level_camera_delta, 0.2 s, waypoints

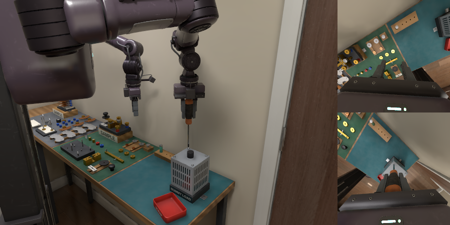R 72 346 879, 0 100 0, 100 0 7, 29. L -161 399 1068, 0 100 0, 24 0 -97, 44. Base. Camera 647, 0 36 93, 100 1 0

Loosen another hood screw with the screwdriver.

R500500500500520500471 L500500500 B500500500
